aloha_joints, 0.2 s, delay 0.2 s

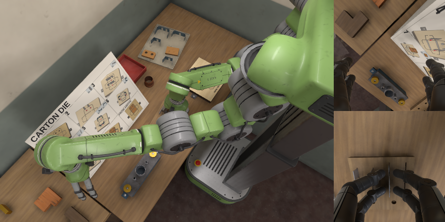R joints -59 -7 61 50 132 129 5, 315 185 31, 3 0 -100, -99 -14 -3, 12, tips 18 -14 147, 18 14 146, -18 14 146, -18 -15 147. L joints 50 10 78 22 124 142 -151, 402 581 164, 0 0 -100, 71 -71 0, 126, tips 18 74 147, 18 -74 147, -18 -74 147, -18 74 147. Torso joints 794. Base. Camera 95 561 979, 25 -35 -90, -82 -57 0
[0.871, 0.178, 1.364, 0.381, 2.166, 2.486, -2.631, 1.00, 0.018, 0.074, 0.147, 0.018, -0.074, 0.147, -0.018, -0.074, 0.147, -0.018, 0.074, 0.147, -1.035, -0.124, 1.066, 0.876, 2.304, 2.255, 0.081, 0.10, 0.018, -0.014, 0.147, 0.018, 0.014, 0.146, -0.018, 0.014, 0.146, -0.018, -0.015, 0.147, 0.794, 0.000, 0.000, 0.000]

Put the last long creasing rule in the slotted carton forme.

[0.871, 0.178, 1.364, 0.381, 2.166, 2.486, -2.631, 1.00, 0.018, 0.074, 0.147, 0.018, -0.074, 0.147, -0.018, -0.074, 0.147, -0.018, 0.074, 0.147, -1.036, -0.128, 1.058, 0.886, 2.311, 2.242, 0.093, 0.08, 0.018, -0.012, 0.147, 0.018, 0.012, 0.146, -0.018, 0.012, 0.146, -0.018, -0.012, 0.147, 0.794, 0.000, 0.000, 0.000]
